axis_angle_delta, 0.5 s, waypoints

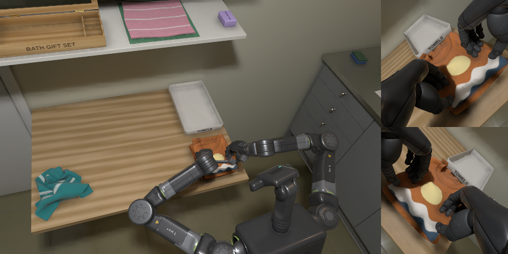R 505 -30 68, -2 12 -99, 96 29 2, 21, tips 15 29 124, 21 65 125, 4 65 125, -13 65 122, -28 67 110. L 507 90 70, -2 -12 -99, -94 33 -2, 21, tips 15 -29 124, 21 -65 125, 4 -65 125, -13 -65 122, -27 -68 109. Base. Camera -112 537 1244, 56 -30 -77, -36 -93 9

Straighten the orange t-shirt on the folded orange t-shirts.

right position: -0.6 0.0 0.0; rotation: 0.19 -0.05 -0.98 0.6; gripper: 2.1; thumb: 0.0 -0.1 0.1; index: 0.0 0.0 0.0; ring: 0.0 0.1 0.0; little: 0.0 0.0 0.0
left position: -0.6 0.0 -0.2; rotation: 0.19 -0.04 0.98 0.7; gripper: 1.0; thumb: 0.0 -0.8 -0.1; index: 0.0 0.3 0.0; middle: 0.0 0.3 0.0; ring: 0.0 0.6 0.0; little: 0.0 0.7 0.0
base: 0.0 -0.1 0.0
